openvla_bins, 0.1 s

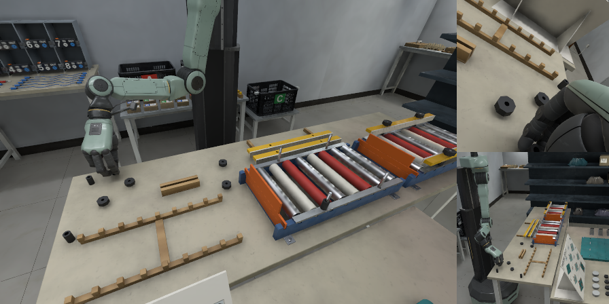R -386 55 687, -2 83 56, 13 56 -82, 5, tips 20 44 148, 31 68 150, 8 70 149, -13 48 73. Base. Camera 487, 2 -81 -59

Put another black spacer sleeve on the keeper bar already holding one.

133 124 124 128 128 128 0 128 128 128 128 128 128 128 128 128 128 128 128 128 128 128
